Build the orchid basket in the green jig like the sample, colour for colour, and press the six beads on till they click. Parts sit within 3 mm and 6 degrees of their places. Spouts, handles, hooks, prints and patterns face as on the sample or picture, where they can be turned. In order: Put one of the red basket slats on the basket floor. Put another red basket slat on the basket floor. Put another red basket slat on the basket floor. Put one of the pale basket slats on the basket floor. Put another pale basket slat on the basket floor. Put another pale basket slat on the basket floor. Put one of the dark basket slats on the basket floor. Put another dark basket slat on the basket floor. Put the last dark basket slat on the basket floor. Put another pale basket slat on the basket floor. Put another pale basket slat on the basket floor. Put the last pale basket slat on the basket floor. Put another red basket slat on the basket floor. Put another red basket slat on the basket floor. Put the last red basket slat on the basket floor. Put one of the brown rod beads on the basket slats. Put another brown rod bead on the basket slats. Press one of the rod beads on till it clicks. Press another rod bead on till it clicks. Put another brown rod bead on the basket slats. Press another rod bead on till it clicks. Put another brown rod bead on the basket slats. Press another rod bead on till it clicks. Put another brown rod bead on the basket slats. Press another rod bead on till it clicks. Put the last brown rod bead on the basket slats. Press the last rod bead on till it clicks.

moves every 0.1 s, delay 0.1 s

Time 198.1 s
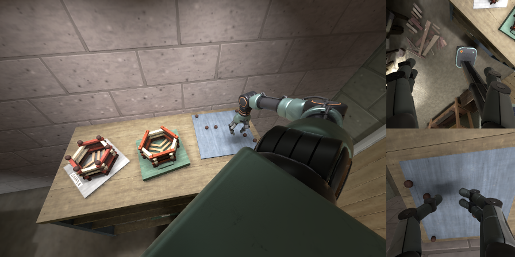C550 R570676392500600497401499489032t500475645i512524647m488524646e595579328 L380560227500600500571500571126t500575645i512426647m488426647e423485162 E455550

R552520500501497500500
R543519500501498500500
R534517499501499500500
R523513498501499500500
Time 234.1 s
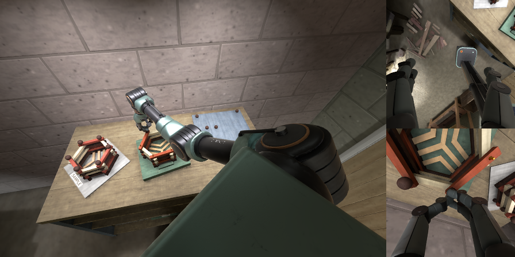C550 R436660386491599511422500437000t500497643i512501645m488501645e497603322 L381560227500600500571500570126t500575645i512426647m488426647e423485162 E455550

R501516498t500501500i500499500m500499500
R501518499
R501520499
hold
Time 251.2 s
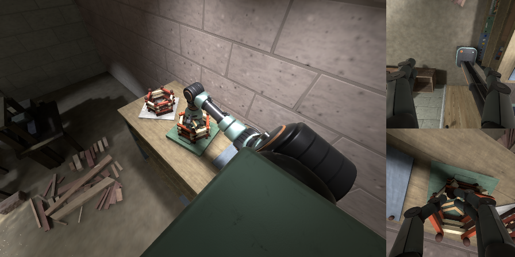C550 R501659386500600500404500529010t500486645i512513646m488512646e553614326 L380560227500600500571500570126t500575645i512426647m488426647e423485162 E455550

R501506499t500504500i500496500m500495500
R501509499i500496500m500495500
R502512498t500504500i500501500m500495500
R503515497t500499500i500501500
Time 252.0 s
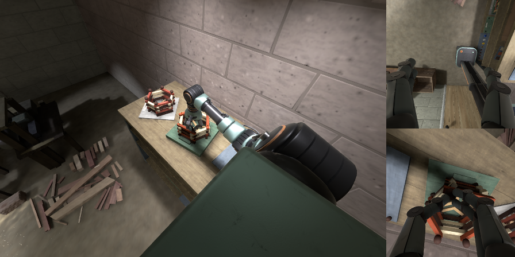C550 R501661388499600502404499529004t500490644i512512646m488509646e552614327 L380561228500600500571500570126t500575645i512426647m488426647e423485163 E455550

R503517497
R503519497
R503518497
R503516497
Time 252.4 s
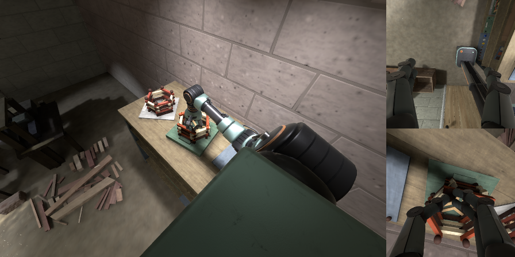C550 R501661388499600502404499529004t500490644i512512646m488509646e552614328 L380561228500600500571500571126t500575645i512426647m488426647e423485164 E455550

R503511498
R503506497
R503500497
R503494497
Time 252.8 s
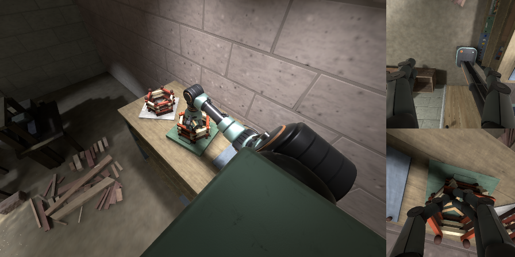C550 R501661387500600501404499529004t500490644i512513647m488510647e552614326 L380560227500600500571500570126t500575645i512426647m488426647e423485163 E455550

R503489497t500499500i500498499m500500499
R505487497t500490501i500507500m500509500
R509485497t500483502i500515501m500516501
R515487496499500500500i500514501m500515501
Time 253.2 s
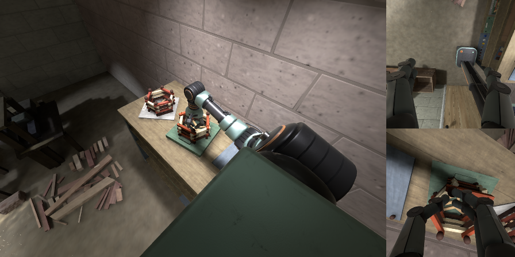C550 R502656385500600500404500529009t500487645i512513646m488512646e554613327 L380560227500600500571500570126t500575645i512426647m488426647e423485162 E455550

R526492495497500500500
R537499494496500501500
R549504493495500501500
R557510491494500500500
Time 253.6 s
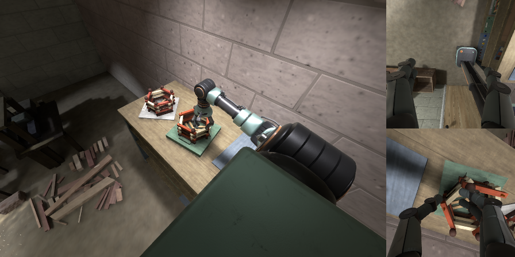C550 R519655383500600495404501529032t500475646i512524647m488524647e574602329 L380560227500600500571500570126t500575645i512426647m488426647e423485162 E455550

R560515491494500500500
R560520493493500501500
R558525494493500501500
R555529495494500500500
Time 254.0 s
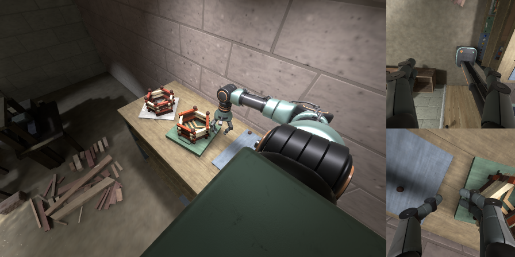C550 R541662380499599486404503528032t500475646i512524647m488524647e589587329 L380560227500600500571500570126t500575645i512426647m488426647e422485162 E455550

R556531494496500500500
R556530491497500500500
R558528488
R557525485500500501500
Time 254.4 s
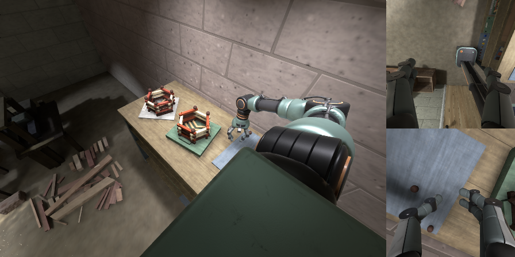C550 R569678376499598480404505528032t500475646i512524647m488524647e597577327 L380560227500600500571500571126t500575645i512426647m488426647e423485162 E455550

R553522483502500501500
R545519482503500501500
R534516483504500501500
R524512486504500501500
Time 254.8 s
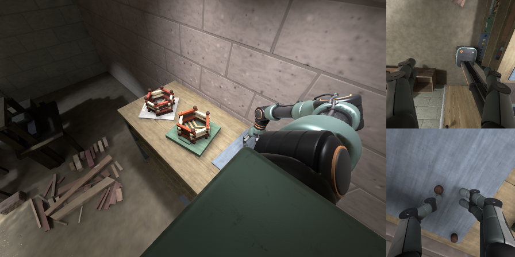C550 R587686371497598483404502528032t500475646i512524647m488524647e599573325 L380560227500600500571500570126t500575645i512426647m488426647e422485162 E455550

R515507490503500501500
R508504493
R503501496501500500500
hold
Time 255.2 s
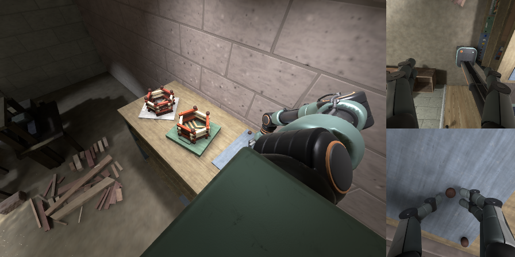C550 R593689367496599487404499529032t500475646i512524647m488524647e601570324 L380560227500600500571500570126t500575645i512426647m488426647e422485162 E455550

R500499499
hold
hold
R501502499
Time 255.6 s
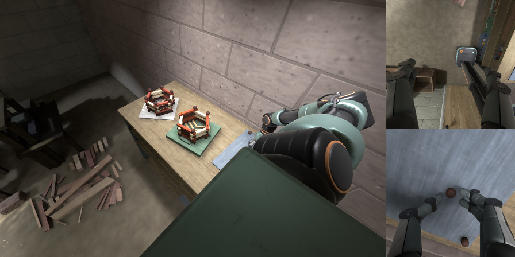C550 R593689367496599487404500529032t500475646i512524647m488524647e601570324 L380560227500600500571500570126t500575645i512426647m488426647e423485162 E455550

R501506499
R500508499
R500510499t500501500i500499500m500499500
R500511499t500505499i500497499m500497499
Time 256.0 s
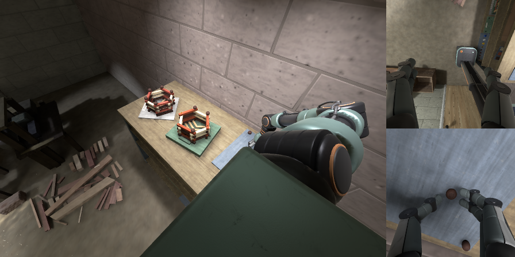C550 R593693367496599487404500529032t500475646i512524647m488524647e602578320 L380560227500600500571500570126t500575645i512426647m488426647e422485162 E455550

R500509499t500504500i500496500m500496500
R500506499t500505500i500495500m500495500
R500504499t500505500i500496500m500496500
Ri500495500m500495500
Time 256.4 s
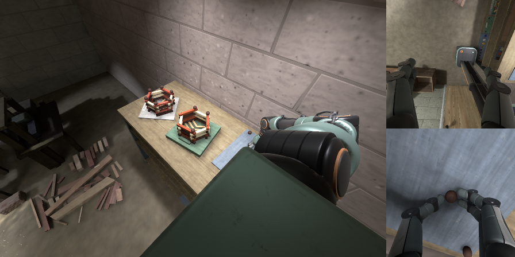C550 R593697367496599487404500529023t500480646i512520647m488520647e601583318 L380560227500600500571500570126t500575645i512426647m488426647e422485162 E455550

Rt500505498i500496499m500496499
Rt500510496i500491497m500492497
Rt500514494i500489496m500490496
R500498499t500511495i500490496m500492497
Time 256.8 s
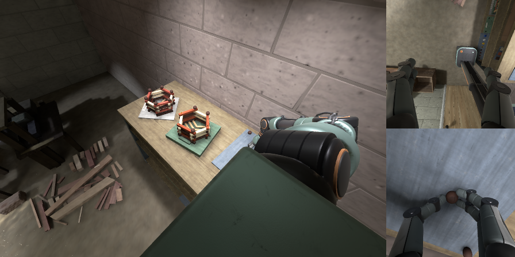C550 R593697367496599487404500529016t500484645i512518646m488516646e600584318 L380560227500600500571500570126t500575645i512426647m488426647e422485162 E455550

R500494499t500511496i500490497
R500489500t500508497i500491497m500494498
R497483502499501500500
R493481505498503500500
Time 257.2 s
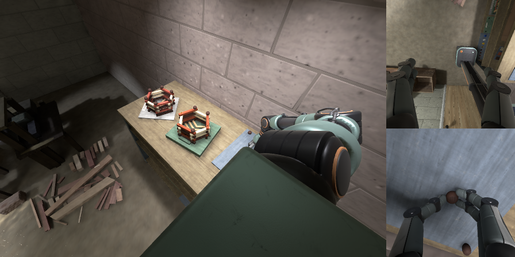C550 R593694368496599487404500529016t500484644i512518646m488516646e601581319 L380560227500600500571500570126t500575645i512426647m488426647e422485162 E455550

R485483511497505500500
R477486518495508500500
R472489523494510500500
R469492524495510500500
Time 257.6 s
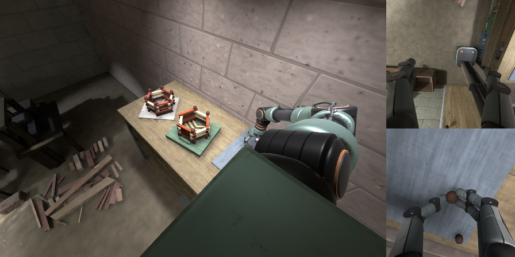C550 R585687374494598481407502538016t500484644i512518646m488516646e599579323 L380560227500600500571500570126t500575645i512426647m488426647e422485162 E455550

R465489524495512500500
R460480524495514499500
R456471523497515498500
R453463520499515498500
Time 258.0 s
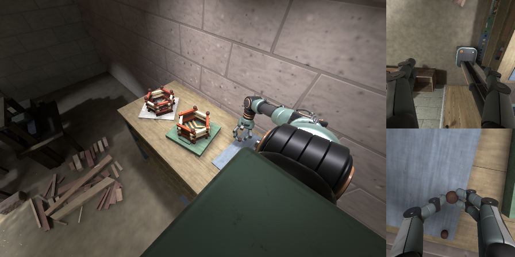C550 R569680385491596475417506555016t500484644i512518646m488516646e588592327 L380560227500600500571500570126t500575645i512426647m488426647e423485162 E455550

R453459515500515498500
R452459512501516498500
R449462510502516499500
R446468508503516499500
